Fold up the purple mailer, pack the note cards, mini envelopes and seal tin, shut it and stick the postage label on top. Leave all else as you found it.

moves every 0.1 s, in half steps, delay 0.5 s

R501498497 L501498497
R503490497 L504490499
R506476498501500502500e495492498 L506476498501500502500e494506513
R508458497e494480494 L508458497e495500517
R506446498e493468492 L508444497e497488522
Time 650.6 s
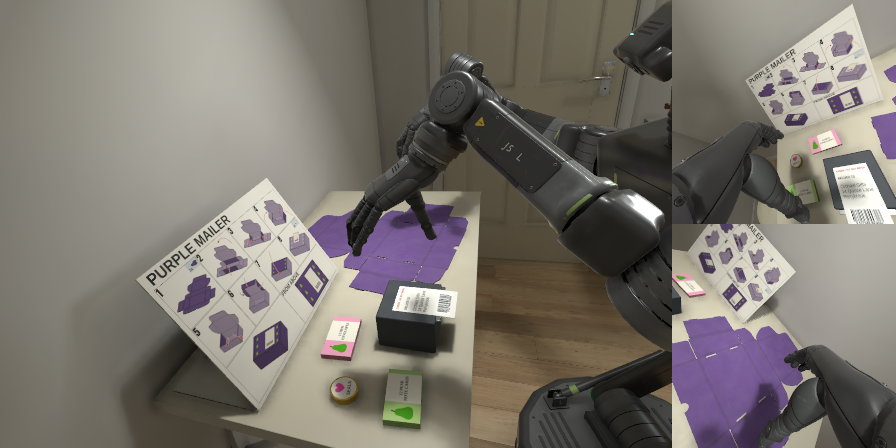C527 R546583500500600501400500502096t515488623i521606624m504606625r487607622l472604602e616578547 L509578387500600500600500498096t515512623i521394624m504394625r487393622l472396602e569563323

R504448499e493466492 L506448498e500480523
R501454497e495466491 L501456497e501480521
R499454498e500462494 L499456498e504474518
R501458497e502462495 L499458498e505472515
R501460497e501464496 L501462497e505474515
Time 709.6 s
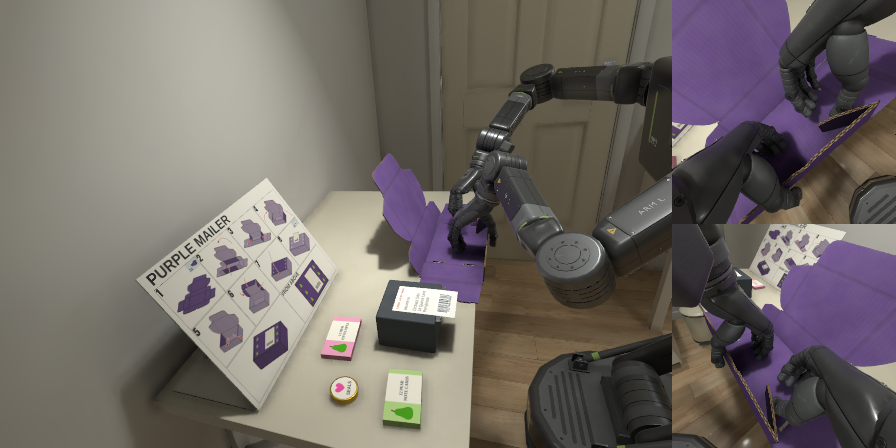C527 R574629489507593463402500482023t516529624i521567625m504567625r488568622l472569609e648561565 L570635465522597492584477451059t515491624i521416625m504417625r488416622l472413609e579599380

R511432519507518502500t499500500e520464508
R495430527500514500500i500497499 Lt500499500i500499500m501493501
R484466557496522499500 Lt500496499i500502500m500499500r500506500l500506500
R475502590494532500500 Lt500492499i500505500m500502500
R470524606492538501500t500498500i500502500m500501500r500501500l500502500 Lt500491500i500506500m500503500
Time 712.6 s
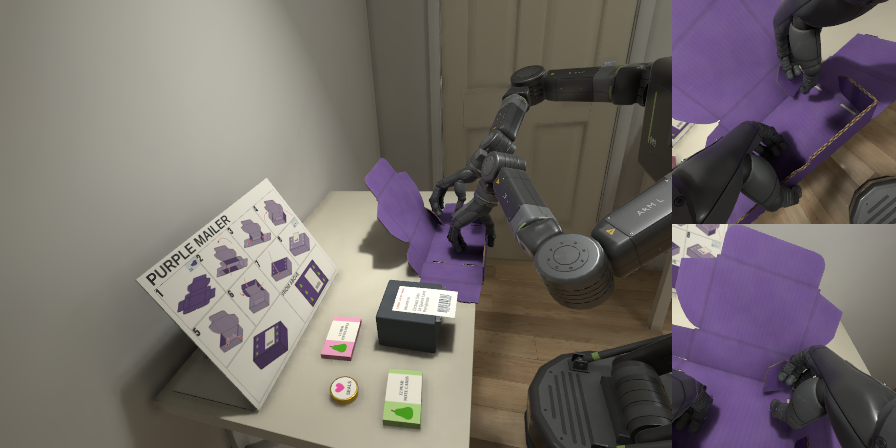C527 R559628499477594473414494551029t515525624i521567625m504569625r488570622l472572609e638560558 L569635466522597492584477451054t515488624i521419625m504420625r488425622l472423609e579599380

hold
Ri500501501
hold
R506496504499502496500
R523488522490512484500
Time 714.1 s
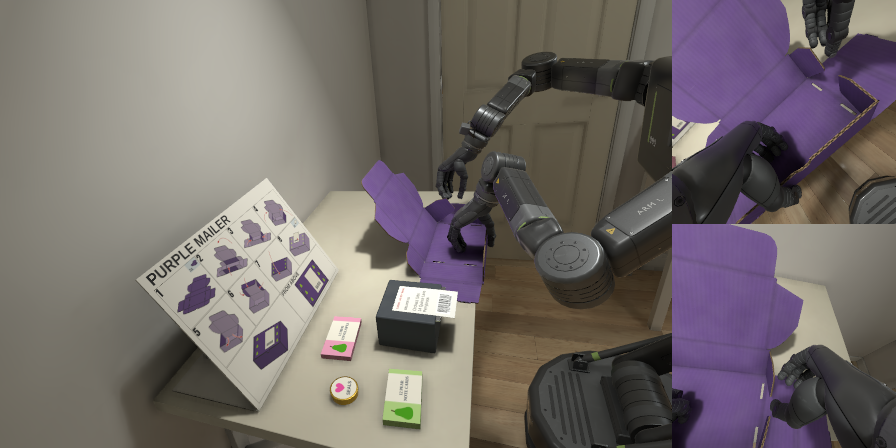C527 R568616512494592461422520560029t515525624i521569625m504569625r488569622l472572609e650550565 L569635466522597492584477451054t515488624i521419625m504420625r488425622l472423609e579599379

R547518519518434526500
R547516517514436527500t500499501
R545516518510440526500
R533512516506452523500e551492507
R524508513504464518500e531484504
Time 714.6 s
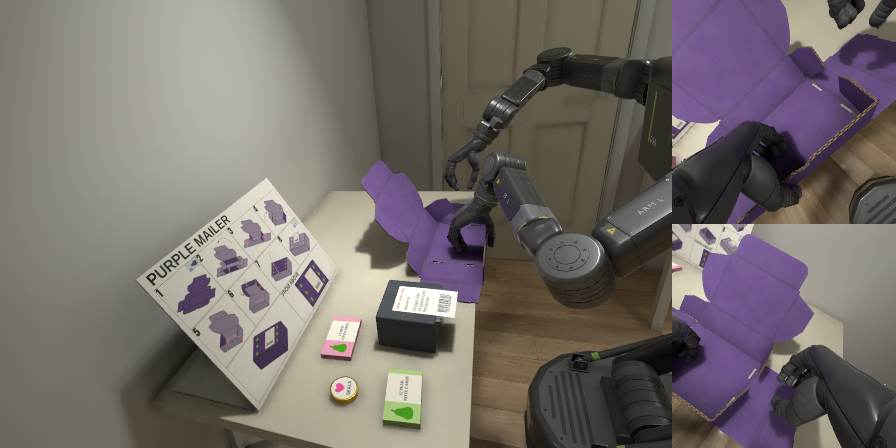C527 R579618518496597478401499514025t515527624i521566625m504567625r488568622l472570609e666552572 L569635466522597492584477451054t515488624i521419625m504420625r488425622l472423609e579599379

R520506508503470514500e524496502
R520510508503472514500e529520502
R519508510501472515500e537536504
R520510510499472515500e541550502
R522508507497470516500
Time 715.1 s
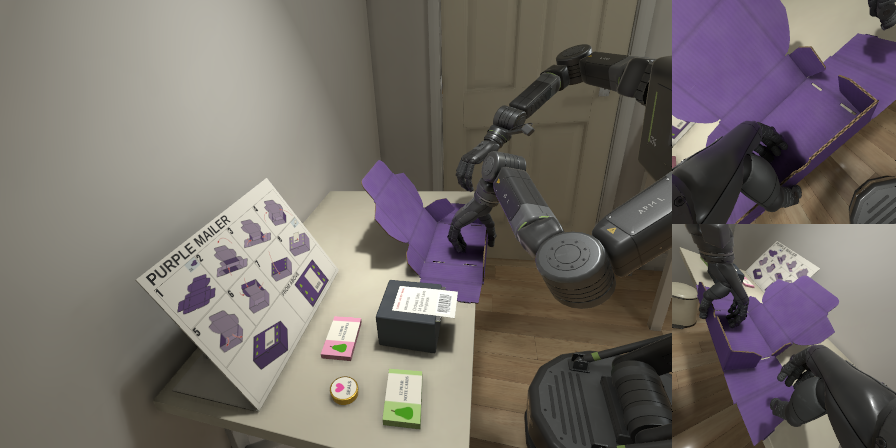C527 R588621522485597482407480469026t515526625i521567625m504567625r488568622l472570609e680553575 L569635466522597492584477451054t515488624i521419625m504420625r488425622l472423609e579599379

R522510509497470516500
R520516510493466517500
R520524510488464521500
R519532510481460524500e500556494
R515546512473456527500e479578488
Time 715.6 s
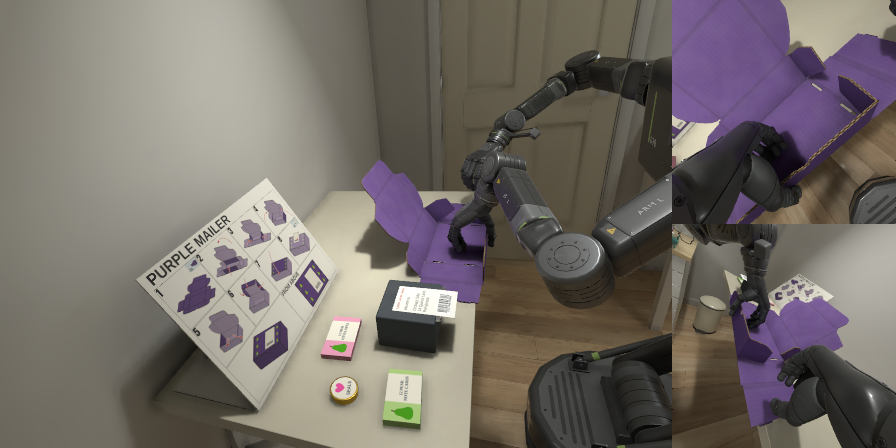C527 R593624525477594477422468446026t515526625i521567625m504567625r488568622l472570609e690561575 L569635466522597492584477451054t515488624i521419625m504420625r488425622l472423609e579599379

R512558510465454526500e455596480
R503552497465462521500e451590475
R497536480474474516500e454576474
R490506467486486507500e475544484
R488478466e493518492
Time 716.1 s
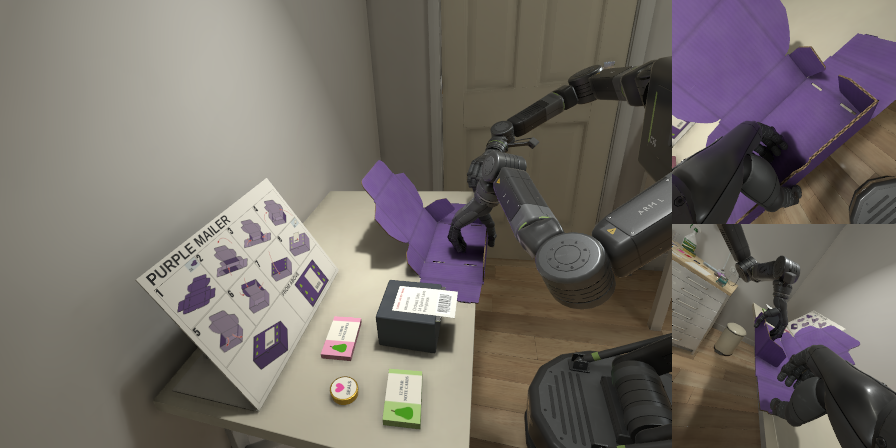C527 R598631528471585456452447430026t515526625i521567625m504567625r488568622l472570609e691574574 L569635466522597492584477451054t515488624i521418625m504420625r488425622l472423609e579599379

R487450471506498498500e507498502
R487432477513500495500e511486507
R482424474520500491500e506476511
R476424468526500489500t499501499
R471430460528500490500t499502499
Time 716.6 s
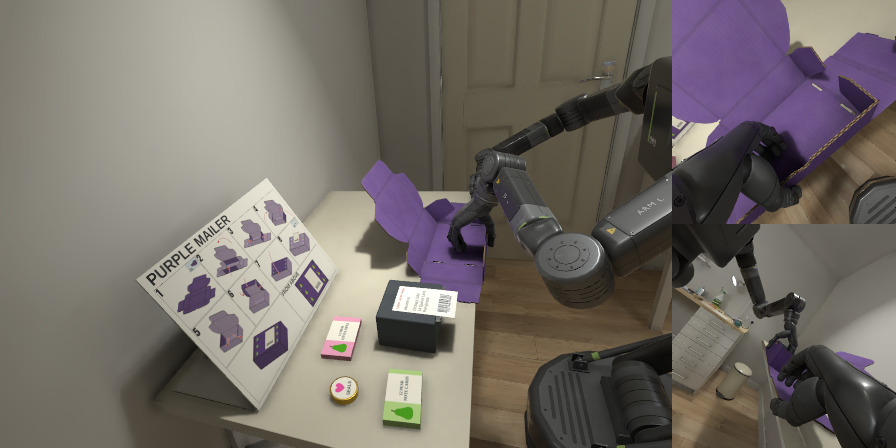C527 R598638524473570434473429435026t515526625i521567625m504567625r488568622l472570609e683589569 L569635466522597492584477451054t515488624i521419625m504420625r488425622l472423609e579599379

R467438455528500490500t499504499 L502510495496500495500
R466448448524500489500
R466456446522500490500t499504499
R470466445516500492500
R473472448513500495500e449478493 L505510496
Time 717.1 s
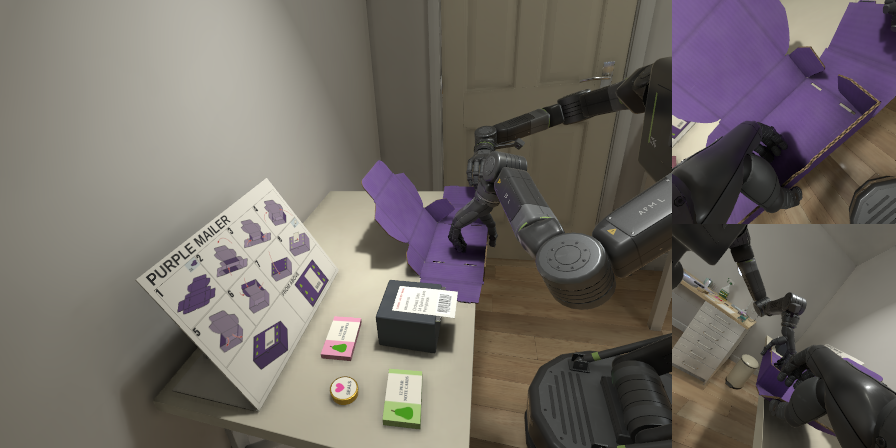C527 R592620516479583448468444423028t516524625i521567625m504567625r488568622l472570609e682583572 L570635466521597492584478451057t515491624i521418625m504420625r488425622l472423609e579600379

R483482466508500497500t499503500
R493492486
hold
hold
R515506535496500501500t499501500
